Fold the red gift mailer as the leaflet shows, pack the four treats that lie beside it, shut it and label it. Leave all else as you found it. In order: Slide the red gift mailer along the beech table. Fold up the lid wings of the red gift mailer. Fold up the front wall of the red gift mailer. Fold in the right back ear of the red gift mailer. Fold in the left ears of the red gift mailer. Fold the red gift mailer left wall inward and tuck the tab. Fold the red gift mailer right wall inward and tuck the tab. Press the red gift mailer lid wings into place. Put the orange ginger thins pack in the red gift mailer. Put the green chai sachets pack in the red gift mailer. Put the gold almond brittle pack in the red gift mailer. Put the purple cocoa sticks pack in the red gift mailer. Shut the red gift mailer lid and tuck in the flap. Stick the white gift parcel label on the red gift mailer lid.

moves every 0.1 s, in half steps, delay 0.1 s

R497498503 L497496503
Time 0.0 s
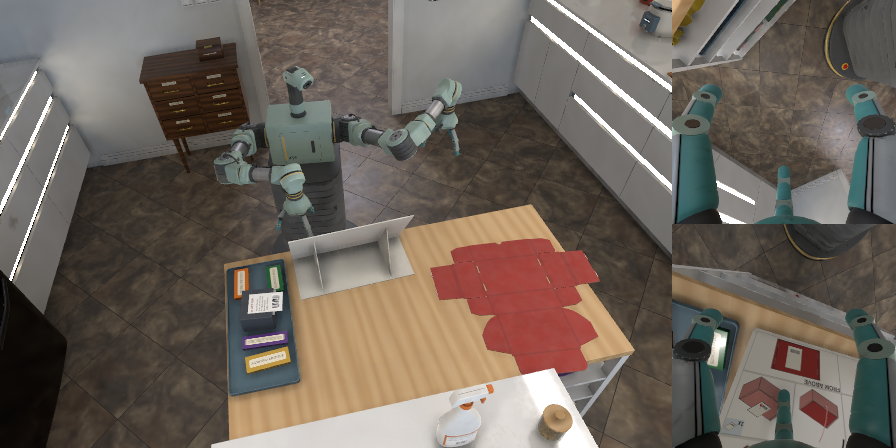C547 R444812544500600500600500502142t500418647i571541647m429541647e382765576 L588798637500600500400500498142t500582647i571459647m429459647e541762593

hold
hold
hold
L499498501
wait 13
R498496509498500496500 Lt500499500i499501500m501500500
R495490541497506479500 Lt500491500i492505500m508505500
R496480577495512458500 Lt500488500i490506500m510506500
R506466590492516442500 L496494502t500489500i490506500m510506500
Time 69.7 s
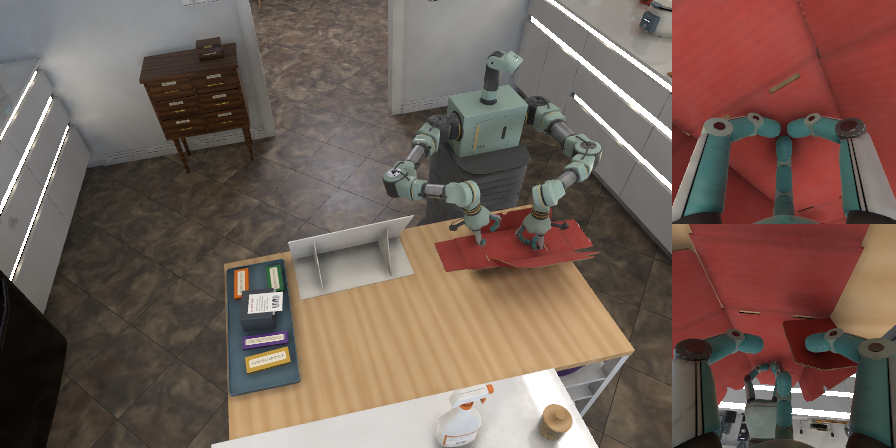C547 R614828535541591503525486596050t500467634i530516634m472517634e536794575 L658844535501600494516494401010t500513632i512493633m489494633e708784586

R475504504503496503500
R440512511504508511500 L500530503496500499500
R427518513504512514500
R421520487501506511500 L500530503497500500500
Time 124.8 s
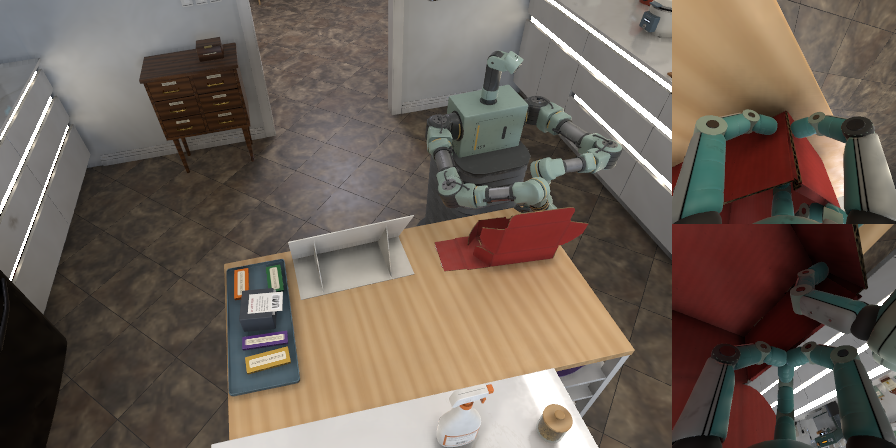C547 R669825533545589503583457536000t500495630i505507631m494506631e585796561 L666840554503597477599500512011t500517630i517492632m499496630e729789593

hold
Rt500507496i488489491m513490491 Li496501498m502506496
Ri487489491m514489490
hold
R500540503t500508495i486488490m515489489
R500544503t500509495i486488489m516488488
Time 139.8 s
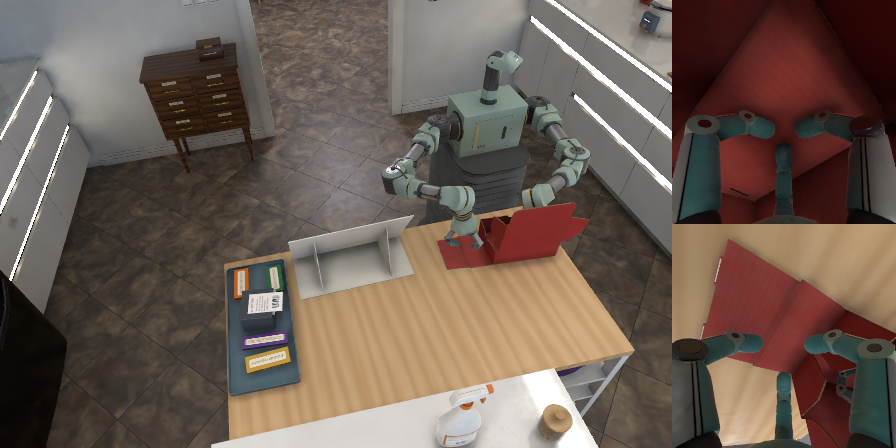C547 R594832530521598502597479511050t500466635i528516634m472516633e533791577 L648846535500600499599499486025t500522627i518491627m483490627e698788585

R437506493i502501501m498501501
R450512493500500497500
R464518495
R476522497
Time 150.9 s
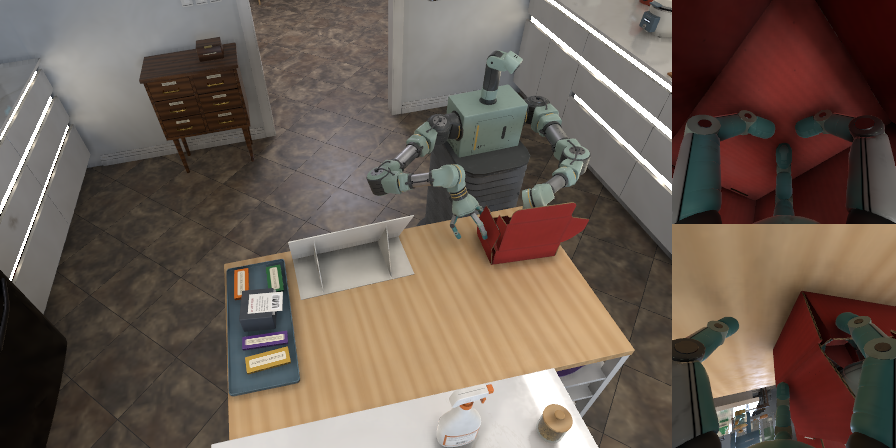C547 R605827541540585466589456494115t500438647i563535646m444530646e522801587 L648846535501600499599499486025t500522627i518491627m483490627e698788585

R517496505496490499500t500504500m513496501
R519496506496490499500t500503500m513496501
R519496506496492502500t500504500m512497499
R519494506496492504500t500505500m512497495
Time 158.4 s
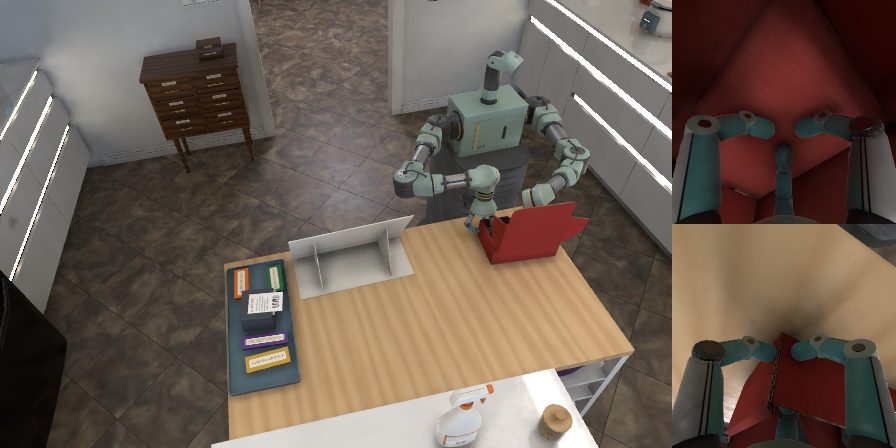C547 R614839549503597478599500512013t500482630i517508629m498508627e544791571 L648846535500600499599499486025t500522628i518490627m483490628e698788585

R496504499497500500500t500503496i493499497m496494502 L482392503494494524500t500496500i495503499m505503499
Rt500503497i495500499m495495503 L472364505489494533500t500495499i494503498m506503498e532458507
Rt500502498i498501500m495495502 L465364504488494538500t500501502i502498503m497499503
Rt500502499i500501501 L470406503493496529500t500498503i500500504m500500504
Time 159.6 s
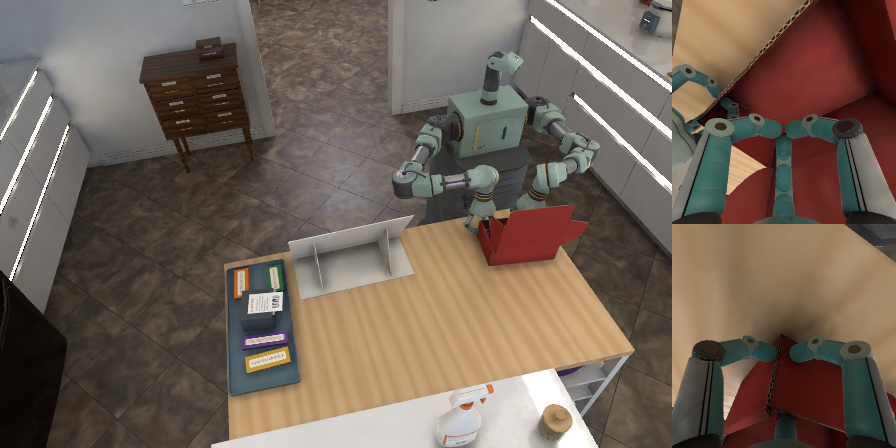C547 R613839549503597477599500512012t500482630i514508630m495507632e543791571 L641821534478597494597521490006t500510633i510494633m491495633e703779586

Lt500495500i496502500m505502500
Lt500499499i498501499m502501499
L490492502499500504500t500497498i496502497m504503497
R503502503 L459476495498502514500t500496497m505503496
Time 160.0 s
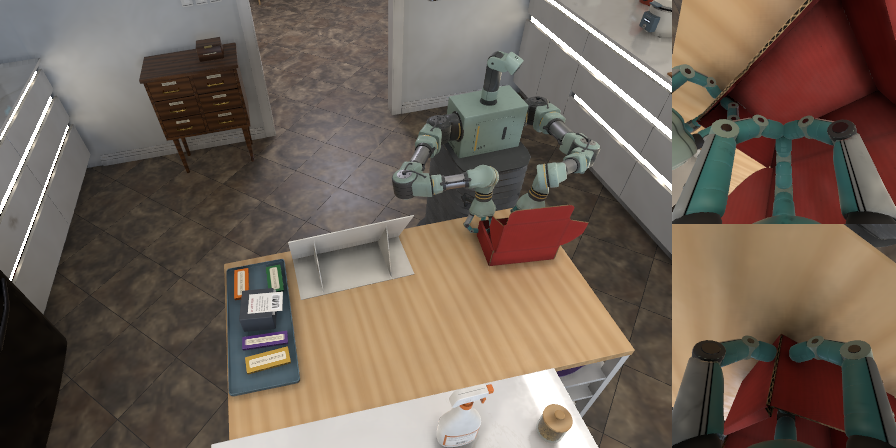C547 R613839549503597477599500512012t500482630i514507630m495507632e543791571 L641821534478597494597521490000t500507634i507496634m493496634e704779586

L421468489497504524500i496503497
R502504504 L391474481499506528500
Rt500504499i495499497m502495498 L381492478499506528500
L392516480500506524500
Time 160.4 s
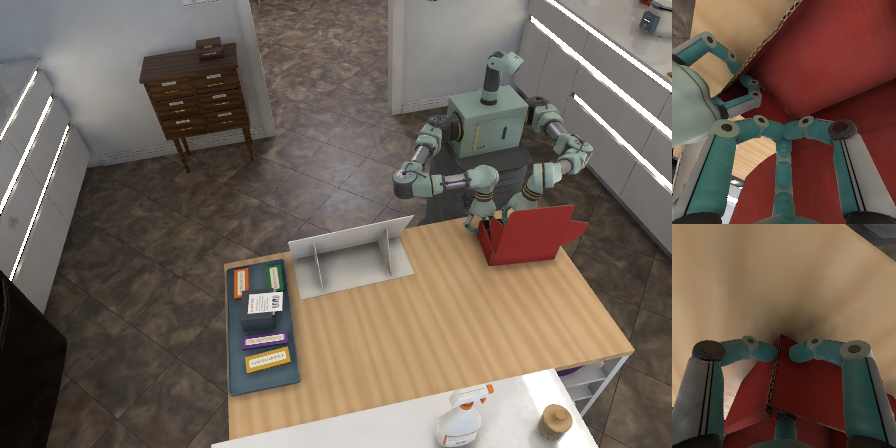C547 R614839549503597477599500512012t500482630i514507629m495507632e543791571 L628817532466594494594533488000t500507633i507496633m493496634e697780585

L420530485500504518500
L456526493
L481512497
hold
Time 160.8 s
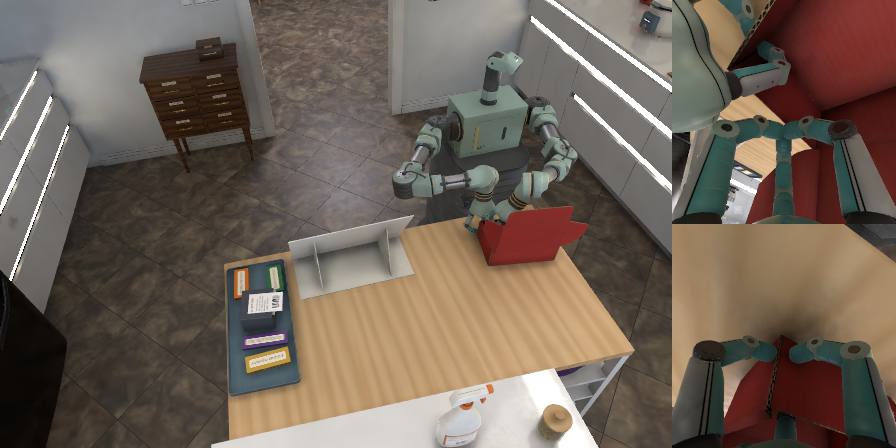C547 R614840549503597477599500512012t500482630i513508629m495507632e543791571 L615821529457590495590542486000t500507633i507496633m493496634e684784585

hold
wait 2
Rt500503499i496498496m503495497
L503496505
L502496507
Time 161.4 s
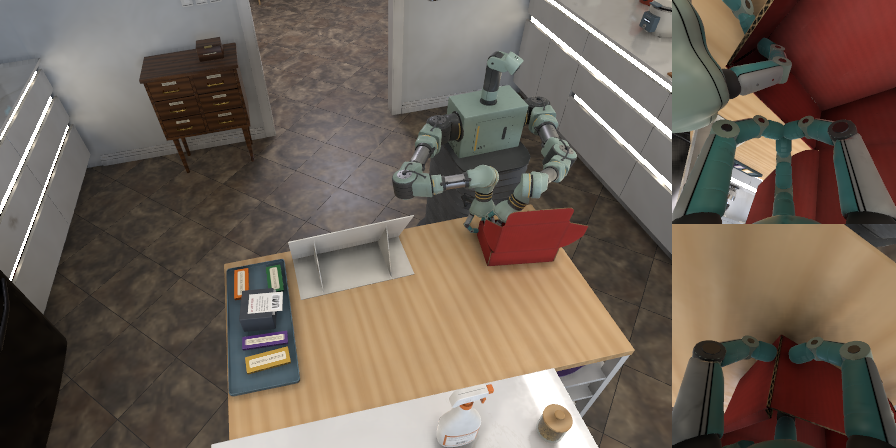C547 R614840549503597477599500512011t500482630i513507629m494507632e543791571 L614821529457590494589542486000t500507633i507496633m493496634e684784585

hold
hold
hold
L493508499500512500500
L484518494500522500500t500497498i496502498
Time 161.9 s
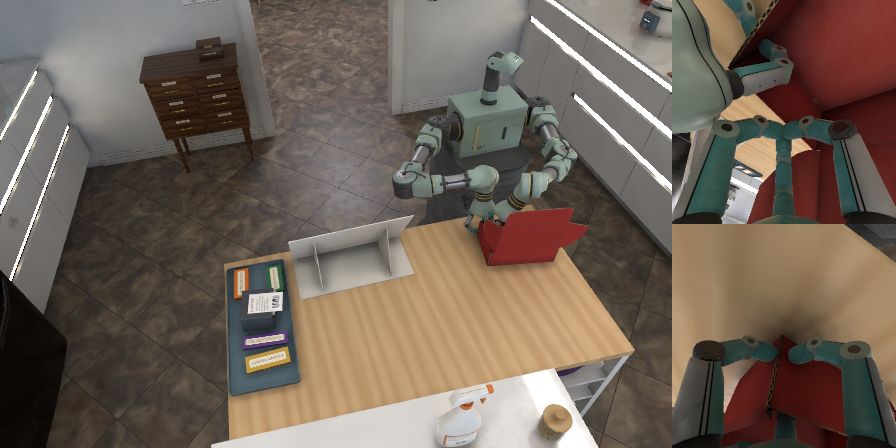C547 R614840549503597477599500512011t500482630i513507628m494507632e543791571 L614821529457590495589542486000t500507633i507496633m493496634e684784585

L483524495500522500500
L489524498
Rt500503500i497498499m504496497 L499522501
L503522503t500494496i493505495m508505494
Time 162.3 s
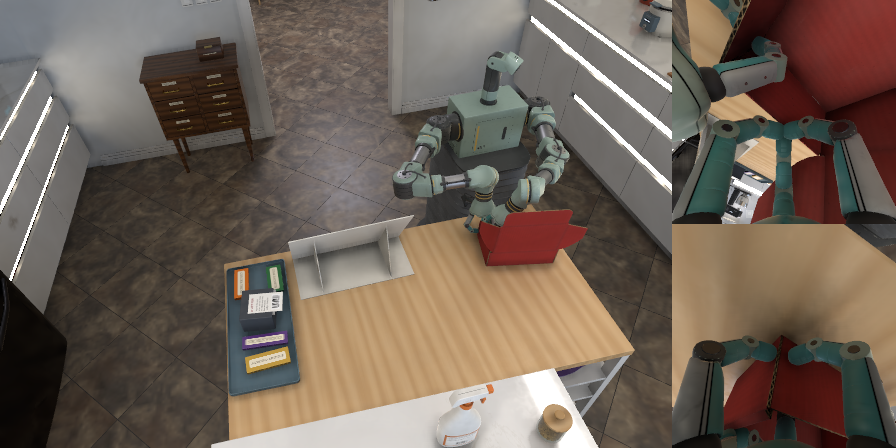C547 R614840549503597477599500512011t500482630i512507627m494507632e543791571 L612824528456590499587542476000t500507633i506496633m493496633e677784586

L504524504t500496498i495504497m506504496
Ri498499499m505496496 L503526503t500496498
Rt500505499i496498499m507496496 L502528504
L502530504
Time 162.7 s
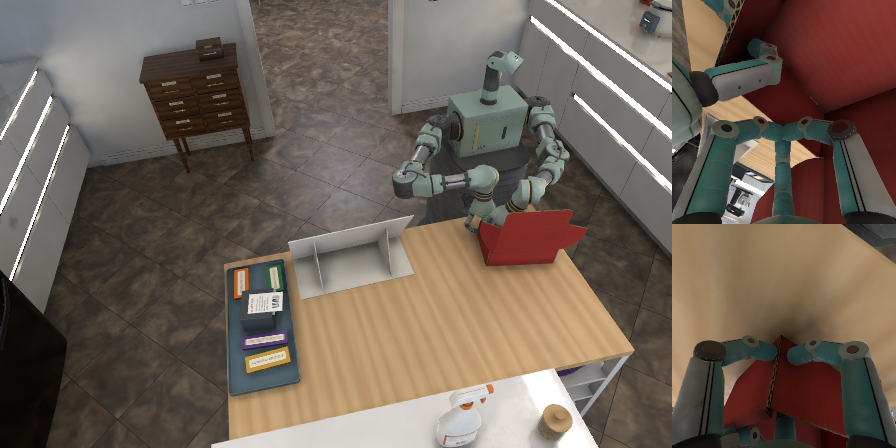C547 R614840549503597477599500512010t500483631i511507628m494506632e543791571 L612824528456590499587543476000t500505632i506495632m493494632e678785586

hold
hold
Ri496497498m508496495
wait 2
L500532503
L500534503
L500538503
L500538503501498499500
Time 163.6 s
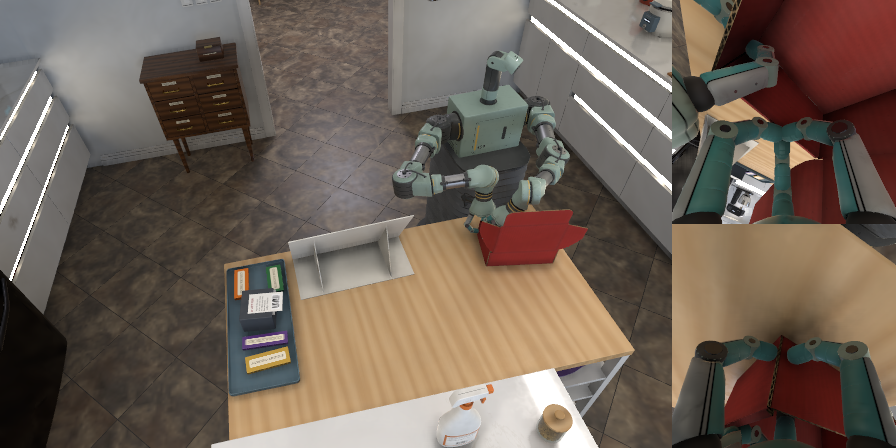C547 R614839549503597477599500512009t500483632i512506629m495506633e543791571 L613825528456590499587543475000t500505631i506494631m493493632e678785585

L500538503
Rm508497494
hold
hold
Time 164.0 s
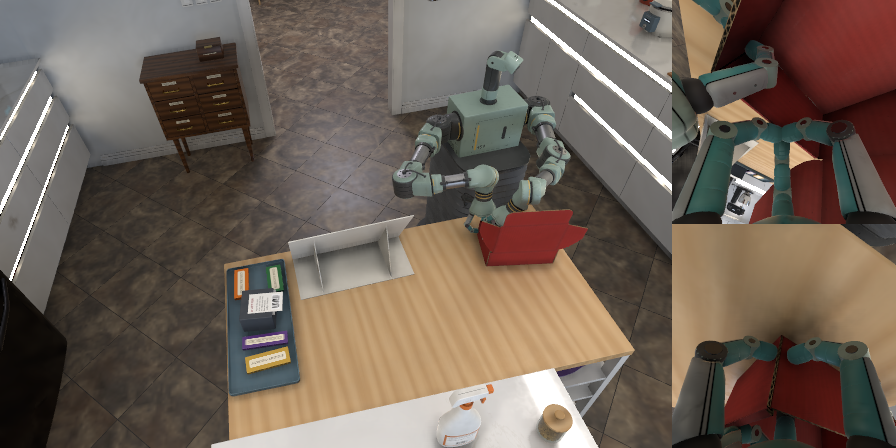C547 R614839549503597477599500512009t500483632i512506629m495506633e543791571 L613825528455589498587543475000t500504631i505494630m493493631e679786585

L500542503
L500544503
L500548503
L500548503
Ri497498498m509497494 L500548503
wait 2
Rt500509496i492495495m515494488 L496532502503502497500
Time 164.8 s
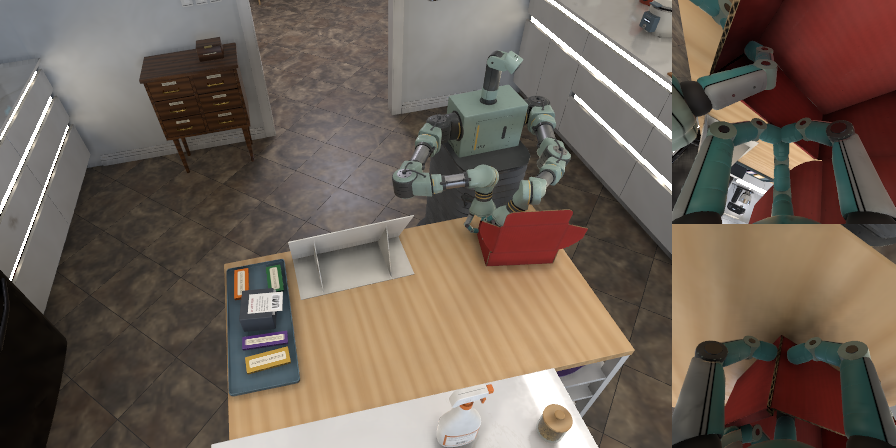C547 R614839549503597477599500511009t500483632i512506629m495506633e543791571 L613825528455589498587543475000t500504630i505493630m492492631e679786585

Rt500514491i485492488m521490479 L490518502503506497500
Rt500516490i484491486m522489477 L487504499
Ri483491486 L486494501
L490494502
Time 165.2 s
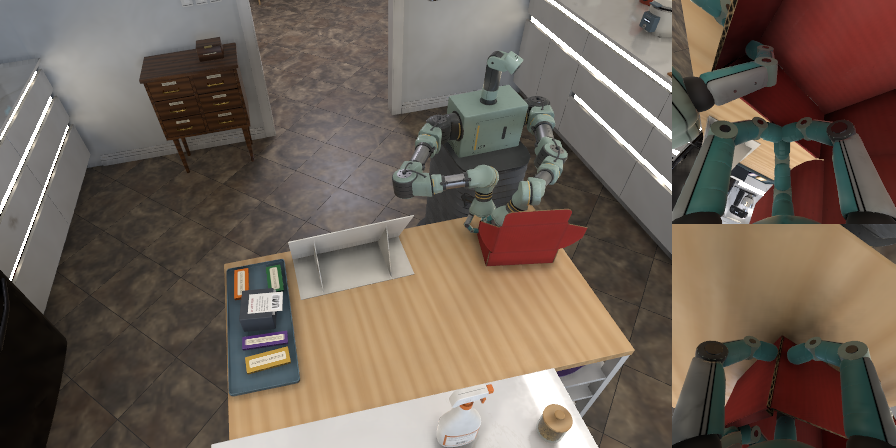C547 R613840549503597477599500511009t500484632i512506628m495506632e543791571 L612825528456590500586543474000t500505631i506495631m493494632e676785586

L495494503
Rt500515490i484491487 L500496503
Lt500495498i494504497m507505496
Lt500495497i493504496m507505495
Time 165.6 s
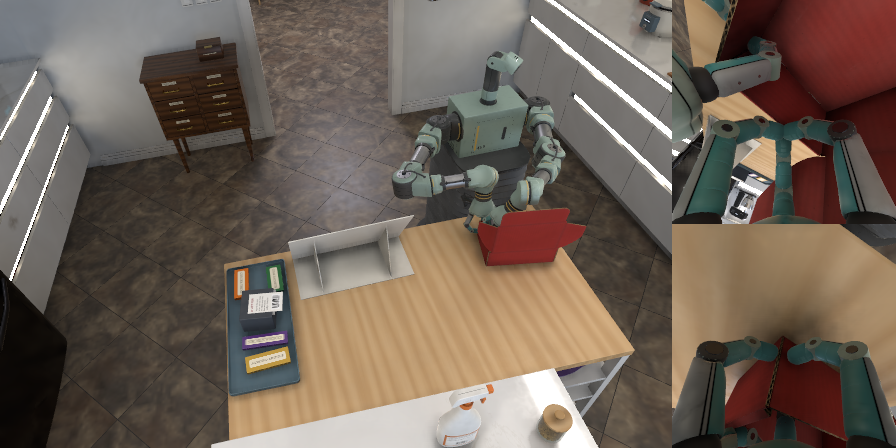C547 R613840549503597477599500511009t500484632i512507628m495506632e543791571 L611824528456590500587542473000t500506633i506496632m494496633e674783586

Lt500494496i493504495m508505494
Li492505494m509505493
Lt500493495m509506492
Lt500492495i491506493m510506492
Li490506492m511507491
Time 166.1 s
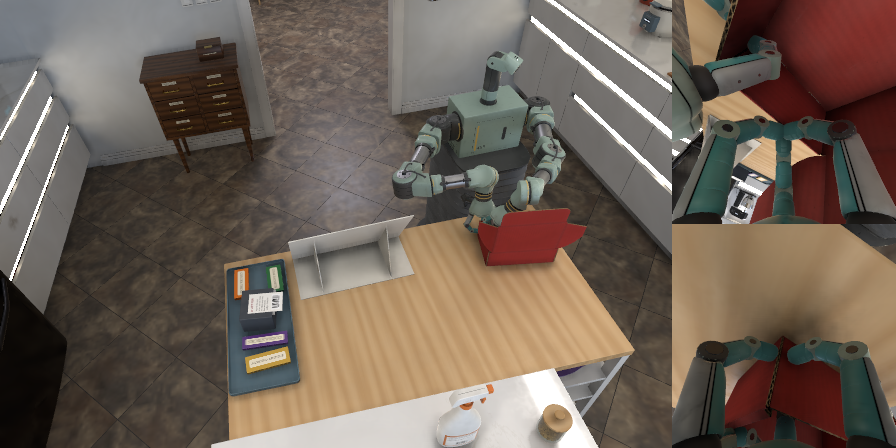C547 R613840549503597477599500511009t500484632i512507628m495506632e543791571 L611824528456590500587542473000t500506633i506496632m494496633e674783586

Lt500491494
Li489507491m512507490
Rt500514491i484491488m522490478 L502502507i488507490m512508489
L503508508t500490493m513508489
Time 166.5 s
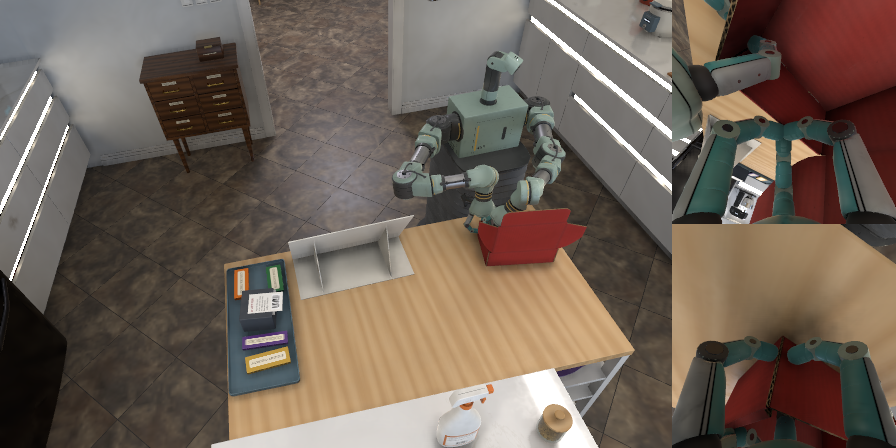C547 R613840549503597477599500511009t500484632i512507628m495506632e543791571 L611824528456590500587542473000t500506633i506496632m494496633e674783586

L503514508500498500500i487508489m514508488
L503518508t500489493i486508489m514509488
L502520507t500489492i486509488m515509487
L502524507t500491494i488507491m512508490
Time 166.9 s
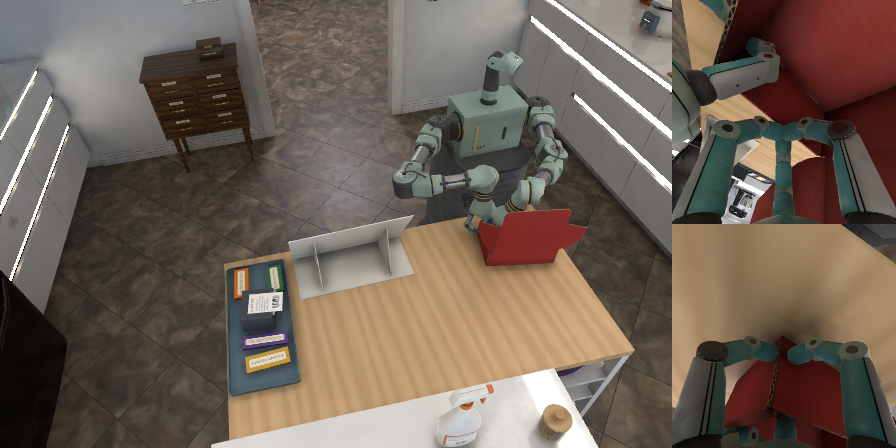C547 R613840549503597477599500511009t500484631i512507628m495506633e543791571 L612824528456590499587542474000t500505632i506496632m494496632e676784586

Rm523491477 L500526506t500494496i492505494m509506493
L500528506
L499528507t500493496i491506494m510507493
L499530507i490507494m511508493
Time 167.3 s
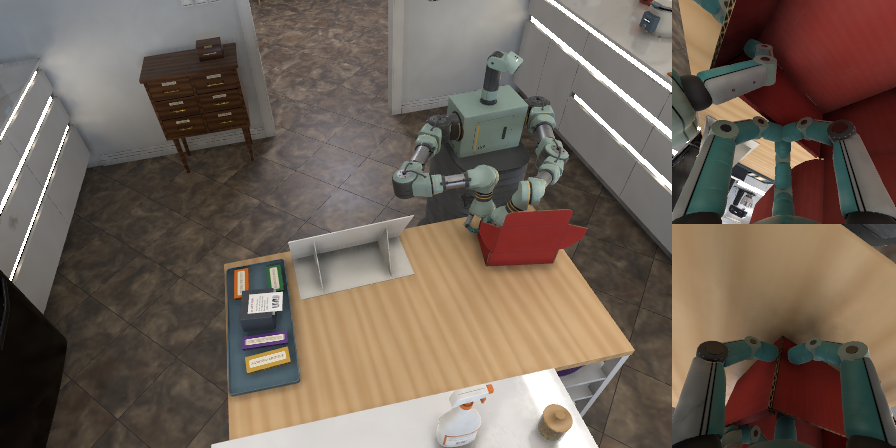C547 R613840549503597477599500511009t500484631i512507628m495507633e543791571 L612825528456590499587543474000t500505631i506495631m494495631e677785586

L498530506
L498530506t500492496i489508493m512509492
hold
Lt500492495i488509492m513509491
Rt500513492i485490488m523491476 Lt500491495i487509491m514510490
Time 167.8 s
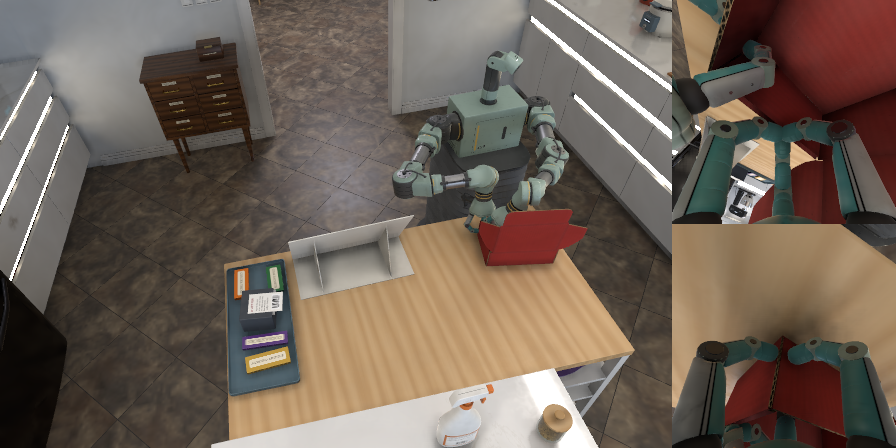C547 R613840549503597477599500511009t500484631i512507628m495507633e543791571 L612825528456590499587543474000t500504631i506495631m494494631e678785586

hold
L498524506t500491494i487510490
L496506504t500499497i494506495m507506494
L495484503t500512502i508498500m493498500
L496462502t500520503i517492502m483492501
L507442501500498497500t500520504i518490503m481489502
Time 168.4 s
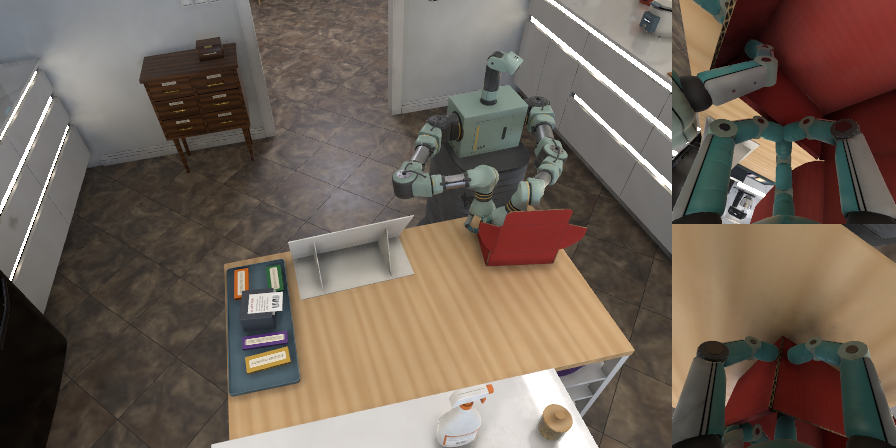C547 R613840549503597477599500511009t500485631i512507628m495507633e543791571 L612825528456590500587542474004t500510631i508495630m492495630e676785586

L544444507498496487500t500514502m482490502
L584460513497494476500m487493501
R502502507500496500500t499512493m523491476 L618478521498490466500t500502499
R501502511500494500500 L627490529499488465500m499499500
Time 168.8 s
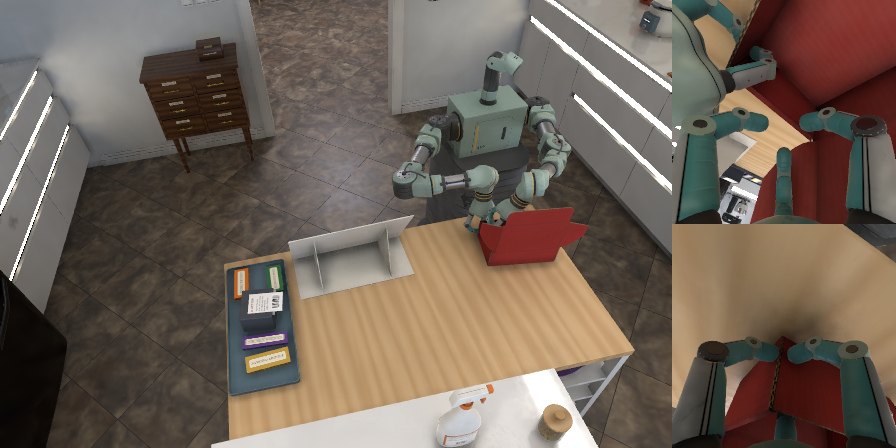C547 R613840549503597477599500511009t500485631i513506628m496507632e543791571 L619817528464593498591535476043t500528634i524486633m472484633e678778586

R494502522500488500500 L605496544502484467500t500500499m504502500e585486500
R489502533500482500500t499511494i483493489 L579502559504482471500m505503500
R486502541500476500500 L554504569504478474500
R484500542500474500500t499509494i484495490m521491478 L545508569506478476500m502501500
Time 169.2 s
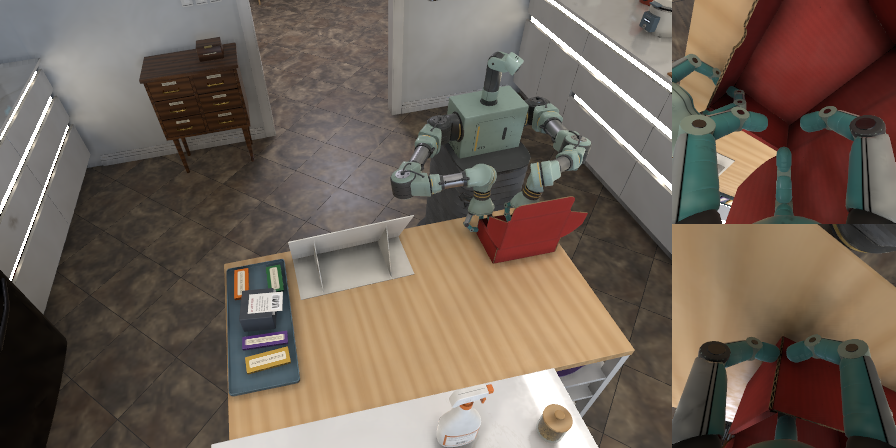C547 R613840552504597477598500518008t500486631i514504628m497507632e541791572 L637817535481598496597518485042t500528633i524486633m474485633e695775586

R488500532500480500500 L546526557507486474500
R493500523501486501500t499507495i484497491m519491480 L545550540508494473500
R498500514 L534580522507500480500
Ri484498491m518491481 L518602510505500488500
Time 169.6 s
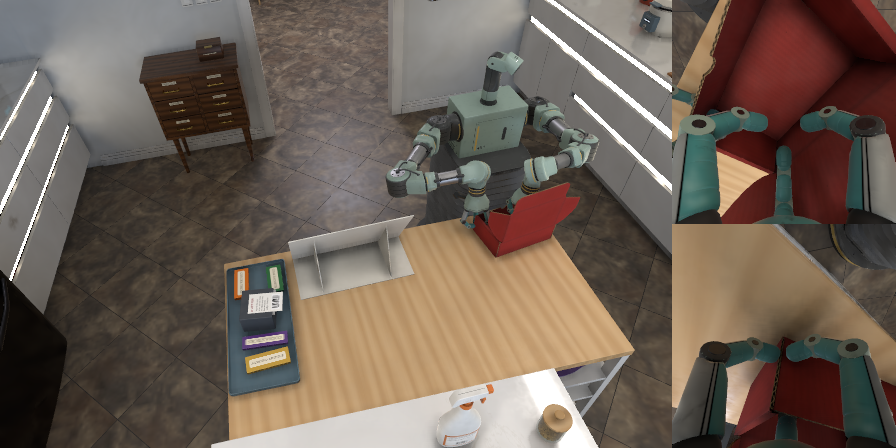C547 R611840557507597478596500529008t500487631i514504628m497508632e538792574 L644822544496600498600503493041t500528633i524486633m475486633e702774587

R500500506500498500500 L506612505
Rt500506496i483498490 L502612504
L502594504
L502572504
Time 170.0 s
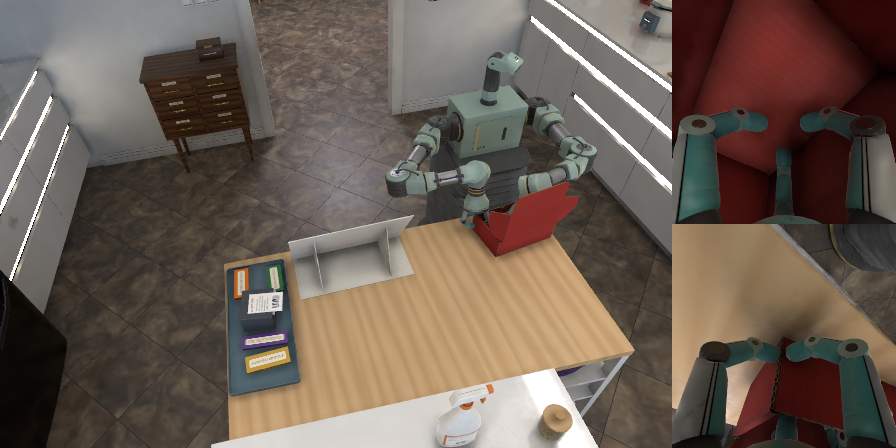C547 R611840557507597478595500530008t500487631i514504628m497508632e537792574 L646841544500600500600500493041t500528633i524486633m475486633e703784586

L500540503
Ri482499490 L502526504m500500501
hold
Rt500505497 Lt500498500i497501500m503502500
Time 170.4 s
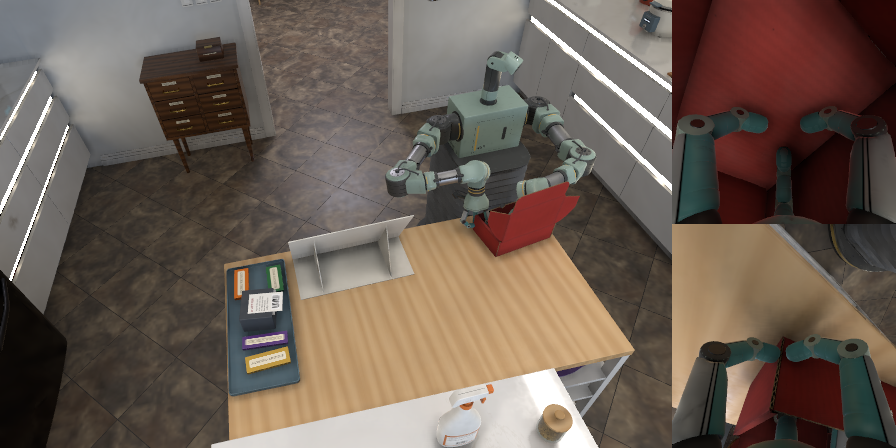C547 R611840557507597478595500530008t500487631i514504628m497508632e537792574 L646845544499600499600500493040t500528631i524486631m476486631e703789585

Ri482500490m518490481 Lt500496500i494503499m506503499
Lt500494499i492504497m508505497
R501498501
Ri481501490 Li496503500
Lm502502501
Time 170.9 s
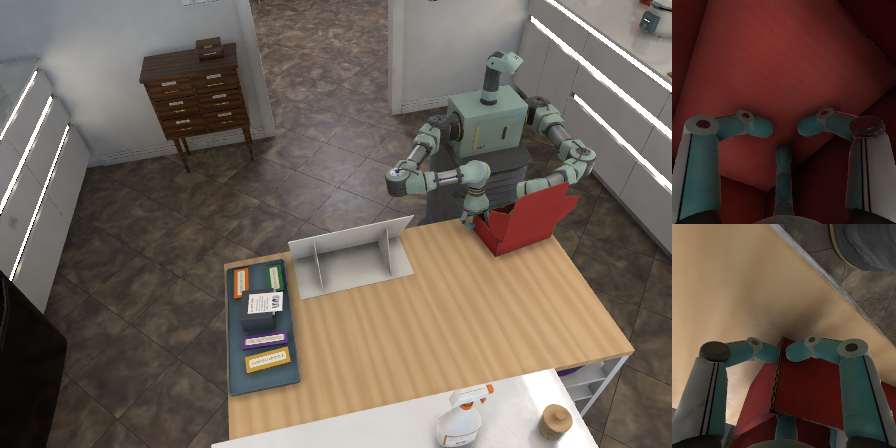C547 R611840557507597478595500530008t500486631i514504628m497508632e537792574 L646846544500600499600500493028t500524628i518489628m482489628e703789585

hold
Ri481502490
hold
Rt500504498
Rm517489481
Rt500503498i486501493m513492487 Li501499502m499499502
R501498501504498501500t500501500i496500499m504497497 Lt500502504i502498503m497498503
R501500501506498502500t500499500i501500500m499500500 Lt500503504i504497504m496497504
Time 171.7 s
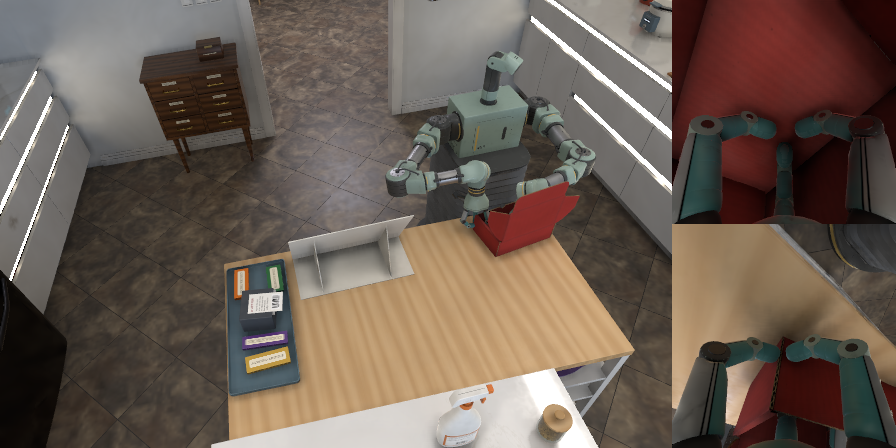C547 R611840557507597478595500530008t500486631i514504629m497508632e537792574 L646846544500600499600500493023t500522627i516491627m484491627e703789585

R503500500510498504500t500498500i502501500m498501500 Lt500504504i505497504m495496504
R504500501510496504500t500497500i503502500m497502500 Li506496504m494496504
R504498501510496504500t500496500i504503501m495503500 Lt500505505
R504496501510496504500t500486502i512509503m480508500 Li506496505
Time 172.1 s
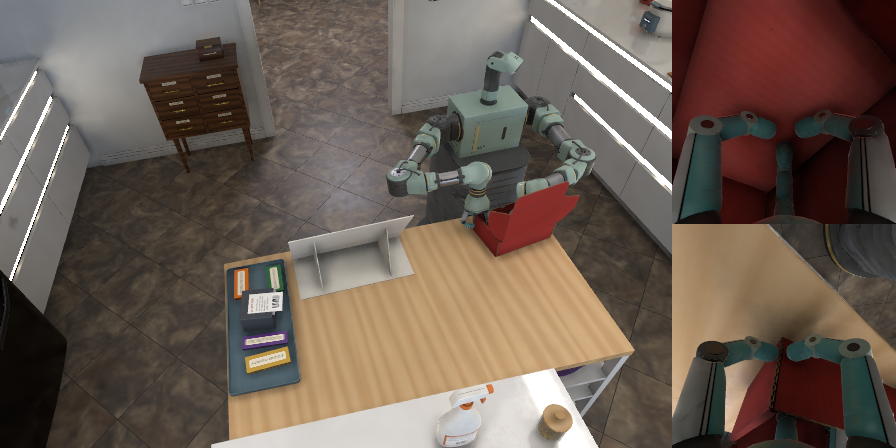C547 R611840557506598483595500531012t500484631i515504629m495509632e538791574 L646846544500600499600500493024t500522627i516491627m484491627e703789585

R504496498510496504500t500482505i518513514m475510506 Li506496505m494496505
R504496498510498504500t500480512i522516516m475510513 Li506496505
R504496498510496504500t500476513i519513512m480509512 Lm494496505
R503490500510498504500t500483509i513509505m484507508 Lt500505505
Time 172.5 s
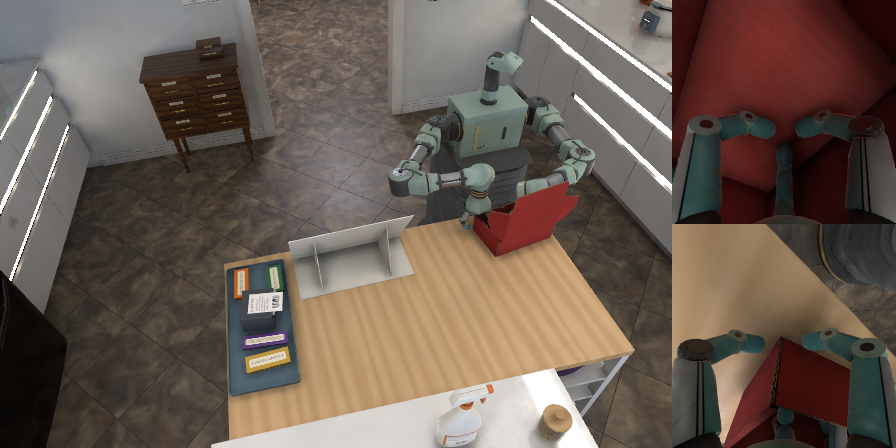C547 R611840557504599489594500533053t500466638i532517641m472518638e540791573 L646846544500600499600500493025t500522628i517491628m483491628e703789585

R503468500i506504502
R503442500506498502500 Li506496505
R504416501
R500404497
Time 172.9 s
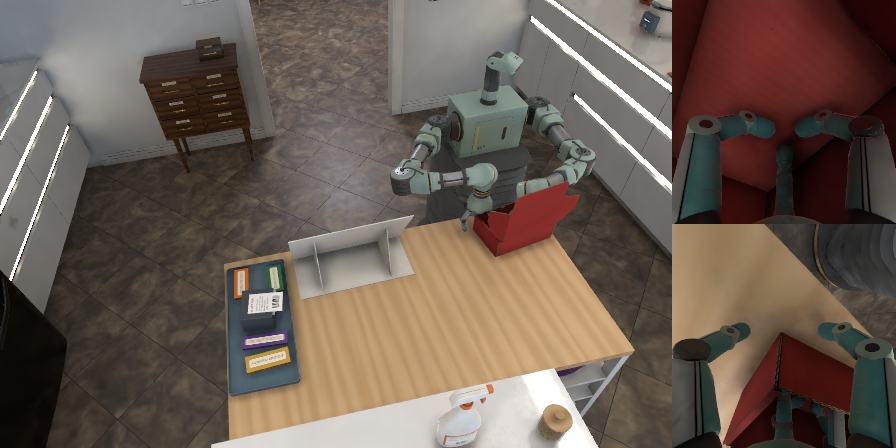C547 R611836557503600493594500535085t500449647i544525646m457525646e542788572 L646846544500600499600500493026t500522628i517491628m482491628e703789585

R484402485501500501500 Lm494496504
R461408468504500501500
R434422447506498502500
R421436436506492500500
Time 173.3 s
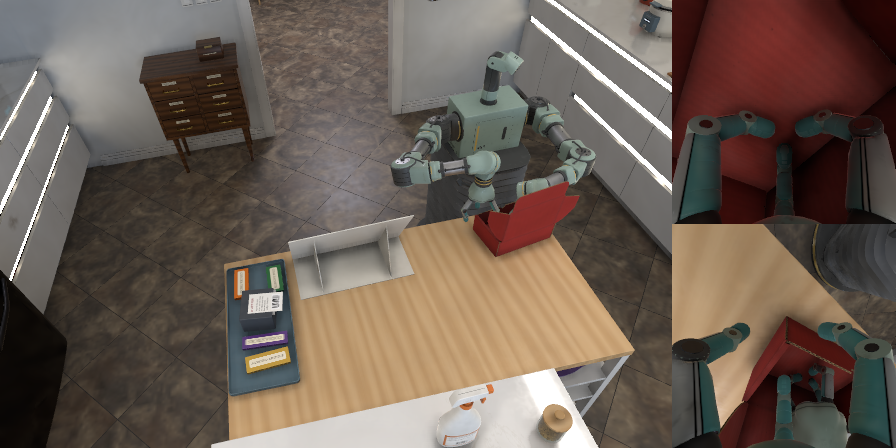C547 R609820555502600495594500535085t500449647i545525647m457525646e542777573 L646846544500600499600500493026t500522628i517491628m482490628e703789585

R431452442498480496500
R452464458491468492500
R476476476485460490500
R491482486482458487500
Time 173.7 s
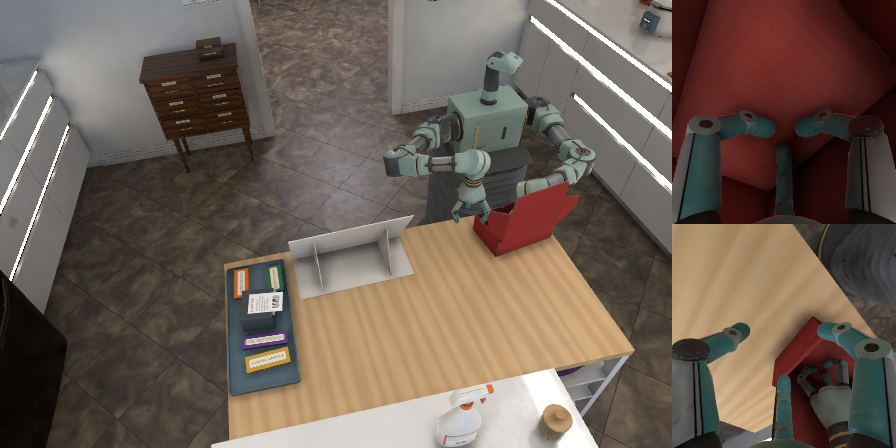C547 R598811545505600496590498544086t500449647i544525647m457525646e535772578 L646846544500600499600500493026t500522628i517491628m482490628e703789585

R498486490482458487500
R501486493482458484500
R501486493482456484500
R498486493482458484500
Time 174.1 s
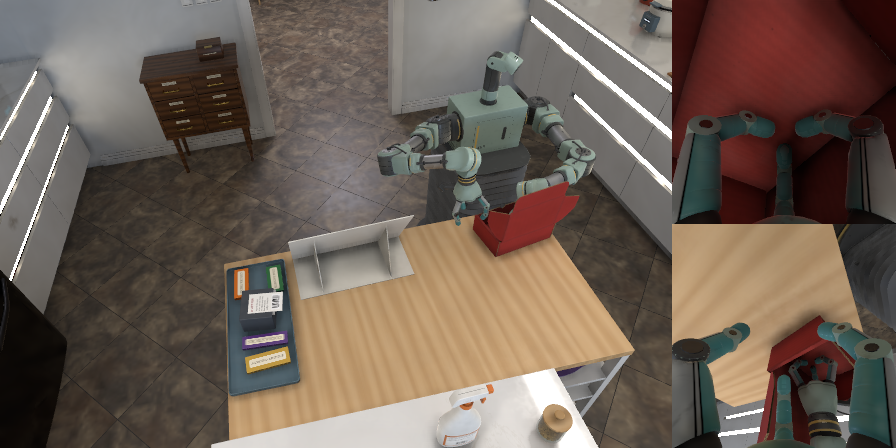C547 R597809543514598488576497564086t500449647i544525647m457525646e530773582 L646846544500600499600500493026t500522628i517491628m482490628e703789585

R498486493484458485500
R498486493484458485500
R501486493484458485500
R499486492482458484500
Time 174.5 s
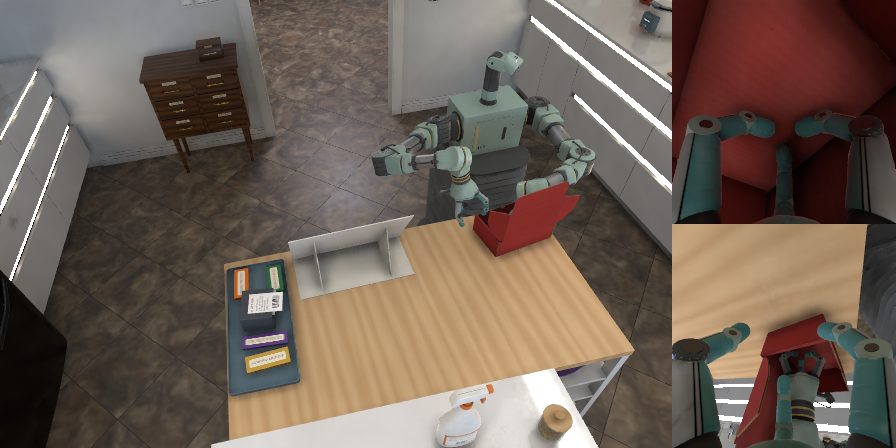C547 R597807542526595484558498581086t500449647i545525647m457525646e526776585 L646846544500600499600500493026t500522628i517491628m482490628e703789585

R499486492482458484500
R498486493482458484500
R498486493482458484500
R499488492482458484500
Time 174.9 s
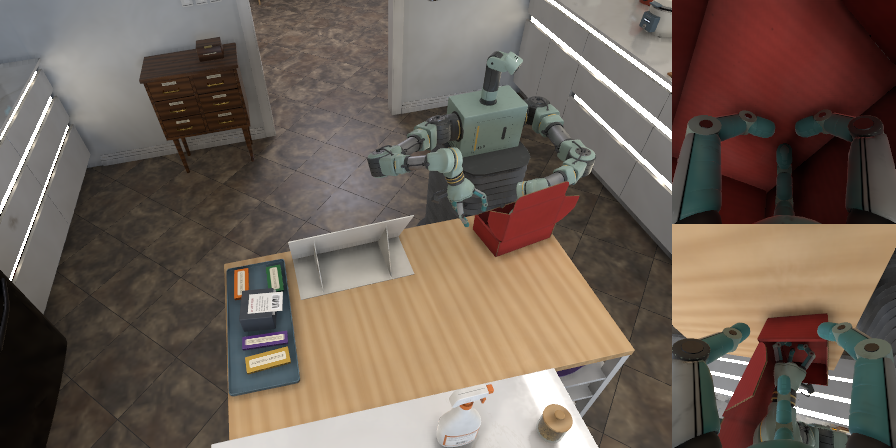C547 R597804540539590483536502593086t500449647i544525647m457525646e522779588 L646846544500600499600500493026t500522628i517491628m482490628e703789585

R498488490482458484500
R499486492481458486500
R498486490482458487500
R499486492482458487500
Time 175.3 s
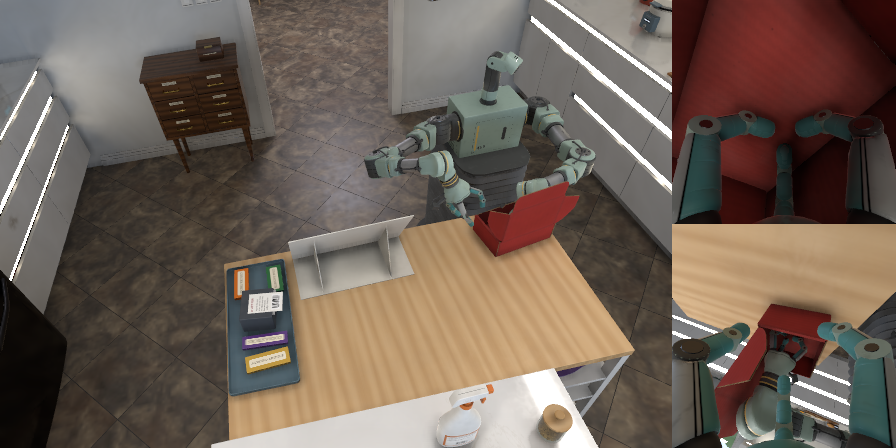C547 R597802538551585484513510599086t500449647i544525647m457525646e519782590 L646846544500600499600500493026t500522628i517491628m482490628e703789585

R501488490484458485500
R502490491482458484500
R514506491484462485500
R529524491487468488500
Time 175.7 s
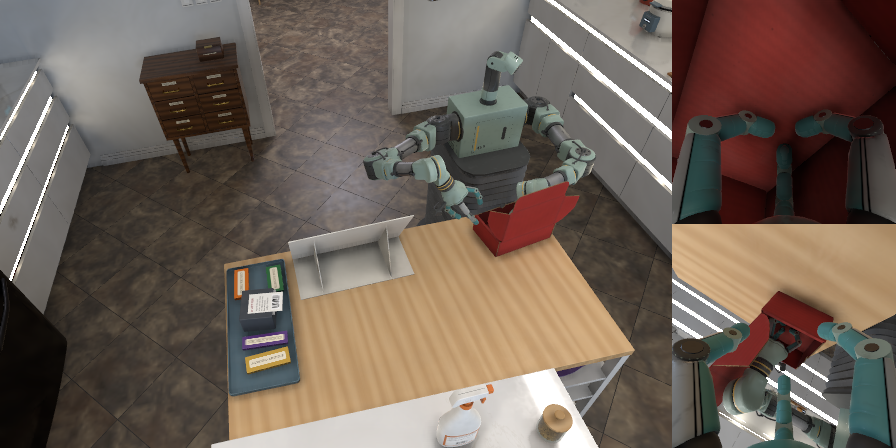C547 R597800537561579490490520598086t500449647i544525647m457525646e519784590 L646846544500600499600500493026t500522628i517491628m482490628e703789585

R548546491491478492500
R556556494
R542544497
hold
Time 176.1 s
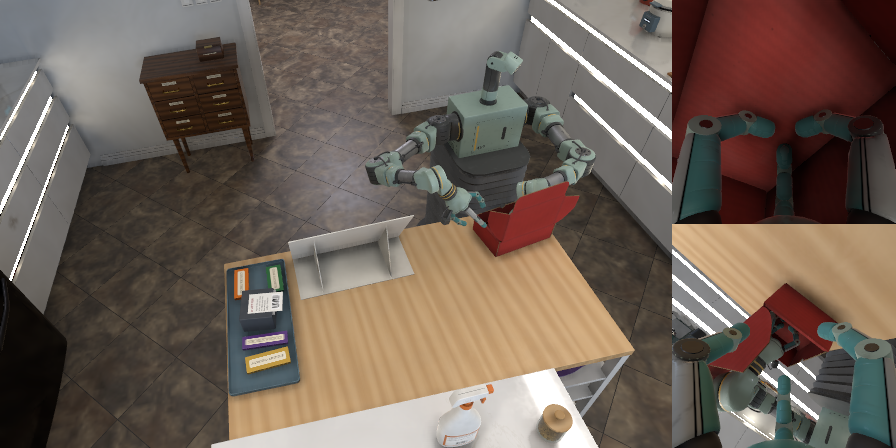C547 R603806536566575495477527594086t500449647i544525647m457525646e521788587 L646846544500600499600500493026t500522628i517491628m482490628e703789585

hold
hold
R502498504
R503500518497500503500
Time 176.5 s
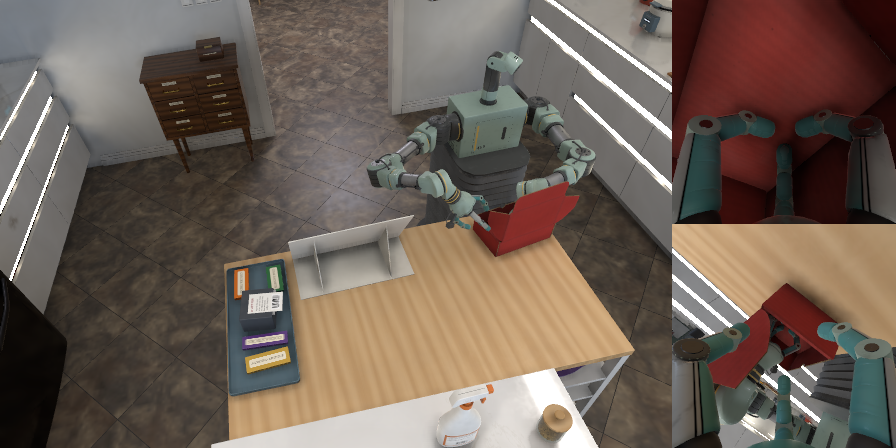C547 R605809535566575495477527594086t500449647i544525647m457525646e522790586 L646846544500600499600500493026t500522628i517491628m482490628e703789585

R506502535491500508500
R508504542481496513500
R512504540471490517500
R515506532466484521500
